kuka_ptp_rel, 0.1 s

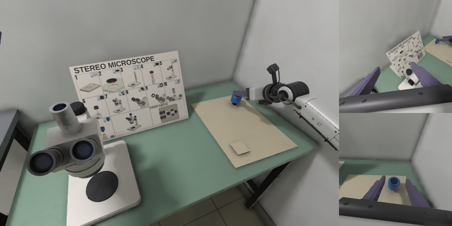R joints 39 50 -29 73 -131 39 8, 711 -463 819, 84 -1 -55, 0 -100 1, 66. L joints 95 66 -46 110 -89 88 21, 504 272 1164, 69 -32 -65, -42 -91 0, 103. Torso joints 267. Base. Camera 153 -15 1244, 74 -13 -66, -18 -98 0

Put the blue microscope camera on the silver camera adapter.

R: PTP_REL {A1 0.19, A2 -0.44, A3 -0.17, A4 -0.67, A5 -0.08, A6 -0.31, A7 -0.28}
